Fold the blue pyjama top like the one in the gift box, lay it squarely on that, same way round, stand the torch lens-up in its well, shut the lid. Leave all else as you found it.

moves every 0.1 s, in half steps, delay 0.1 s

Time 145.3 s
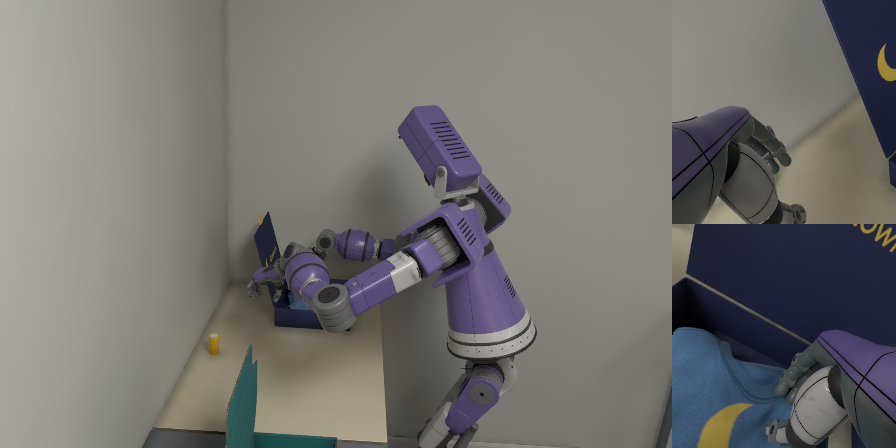C519 R486733744514599492403515518026t515527624i521567625m504567625r487568621e575682731 L458700666497597522593511465043t515482624i521424625m504424625r487424622e509662576

R493508505 L476506490i500499500m500499500
R493506505 L476506490
R495506505 L478506489500500502500t500501500r500499500
R495506505 L476508488501500504500
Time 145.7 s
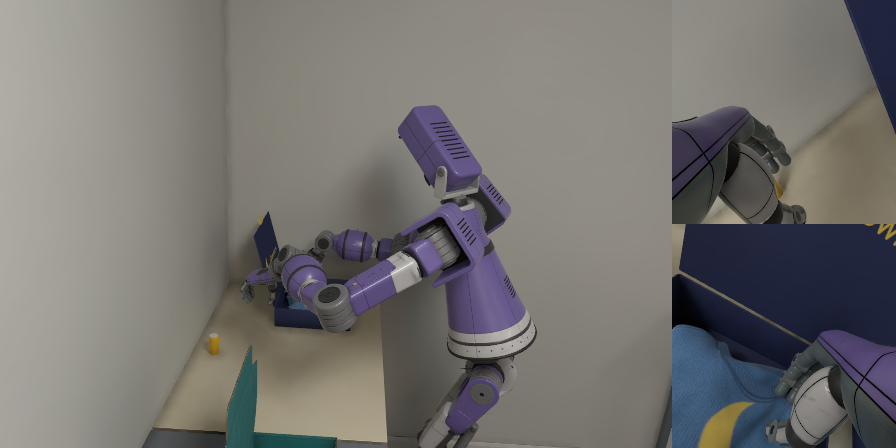C519 R485734744514599492403515518026t515527624i521567625m504567625r487568621e574681730 L454701664495598521593512466044t515483624i521423625m504423625r487423622e509662575

L476510490501498504500i500499500e500494498
Ri501501501 L476508490499498504500
R500502502m499502501 L476508491t500501500m500499500r500499500
R500500502i500502501 L476512491500500502500
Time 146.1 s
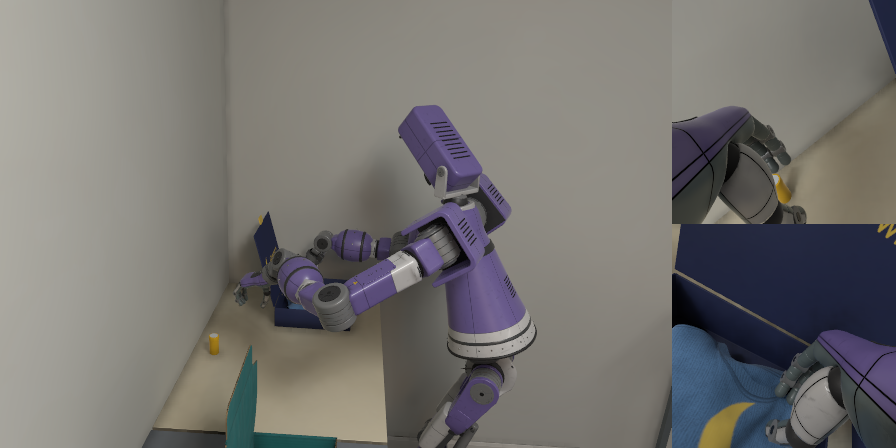C519 R484735745514599492403515518025t515527624i521566625m504566625r487568621e573680730 L448703661492597521593515467046t515483624i522423625m504423625r487422622e509661575

R500494500 L476512491500498502500t500501500
R502486500m500502501 L476510491
R504480499 L476510491500498502500t500501500i499499500m500499500r500499500
R504476499 L478510491501498504500
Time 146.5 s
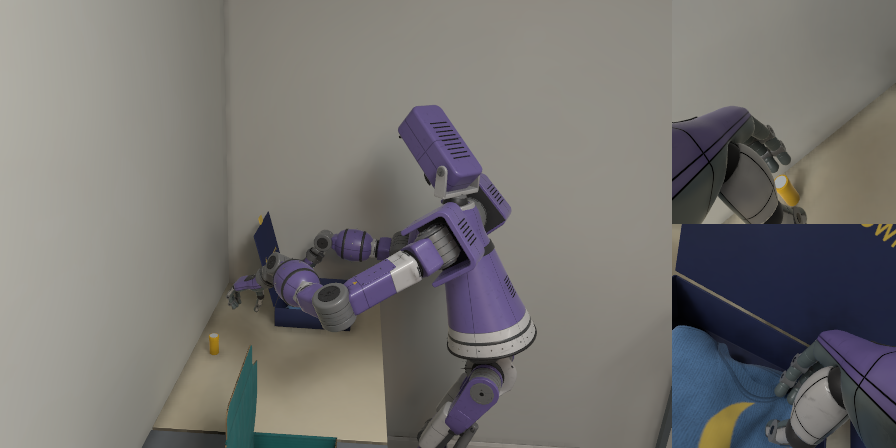C519 R484733745514599492403515518027t515527624i521568626m504568626r487568621e574680731 L443705659491597521593516468047t515484624i521422625m504422625r487422622e509662576

R506474499m500500499 L478512491t500501500i500499500
R506474499i500499499m500499499 L479512493
R506476499 L479510493500500502500t500501500i500499500m500499500r500499500
R512480498 L479512493498498502500
